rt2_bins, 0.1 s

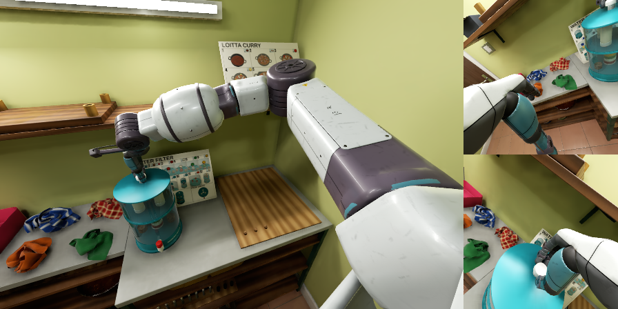R 750 -35 352, 1 0 -100, 100 -2 1, 24, tips 15 35 152, 34 78 154, 8 80 154. L 550 372 288, 0 0 -100, -100 0 0, 119, tips 21 13 152, 30 -130 154, 6 -130 154. Base. Head -33 31. Camera 118 -49 761, 72 -47 -52, -55 -84 0

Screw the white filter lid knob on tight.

0 128 128 128 128 128 128 208 126 121 130 129 131 129 128 132 129 128 128 128 128 128 128 0 128 128 128 128 128 128 128 128 128 128 128 128 128 128
